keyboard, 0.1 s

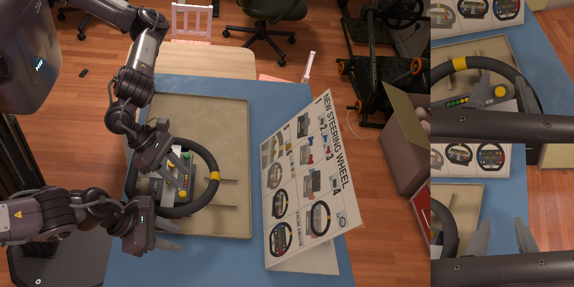R -30 766 384, 75 65 8, 10 0 -100, 34. L -28 765 550, 68 68 -28, -38 0 -92, 35. Base. Camera 919, 6 75 66, 100 -8 0

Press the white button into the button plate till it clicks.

L> a1 r1
